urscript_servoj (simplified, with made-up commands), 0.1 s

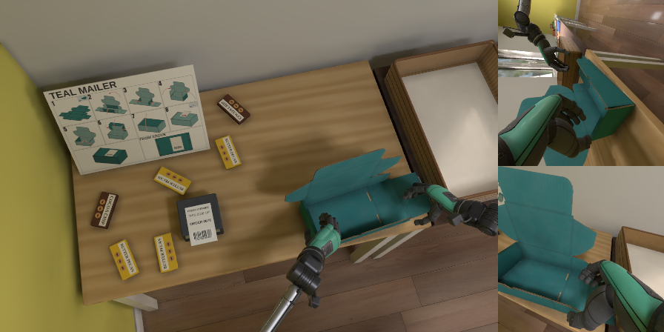R joints 73 42 -67 98 65 -53 51, 579 -36 918, -10 45 -89, 98 19 -1, 62, tips 14 8 124, 21 86 126, 4 85 125, -13 86 122, -27 88 109. L joints 35 76 -33 123 65 -39 -44, 530 245 931, 66 19 -72, -27 96 0, 28, tips 15 -25 124, 21 -68 126, 4 -68 125, -13 -68 122, -27 -71 109. Torso joints 225. Base. Camera 252 442 2121, 37 -2 -93, -5 -100 0
right: servoj([1.2792, 0.7262, -1.1775, 1.7033, 1.1365, -0.9290, 0.8986])
right: rq_move(89)
right: set_thumb([0.014, 0.008, 0.124])
right: set_index([0.021, 0.086, 0.126])
right: set_middle([0.004, 0.085, 0.125])
right: set_ring([-0.013, 0.086, 0.122])
right: set_little([-0.027, 0.088, 0.109])
left: servoj([0.6125, 1.3256, -0.5723, 2.1537, 1.1403, -0.6762, -0.7705])
left: rq_move(180)
left: set_thumb([0.015, -0.025, 0.124])
left: set_index([0.021, -0.068, 0.126])
left: set_middle([0.004, -0.068, 0.125])
left: set_ring([-0.013, -0.068, 0.122])
left: set_little([-0.027, -0.071, 0.109])
set_torso([0.225])
set_base([0.000, 0.000, 0.0000])

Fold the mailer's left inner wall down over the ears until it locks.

right: servoj([1.2794, 0.7246, -1.1776, 1.6993, 1.1382, -0.9286, 0.8961])
right: set_thumb([0.015, 0.008, 0.124])
right: set_middle([0.004, 0.086, 0.125])
left: servoj([0.6381, 1.2207, -0.6565, 2.0635, 1.0776, -0.6513, -0.8106])
left: rq_move(189)
left: set_thumb([0.015, -0.027, 0.124])
left: set_index([0.021, -0.066, 0.126])
left: set_middle([0.004, -0.068, 0.126])
left: set_ring([-0.013, -0.064, 0.122])
left: set_little([-0.027, -0.066, 0.109])
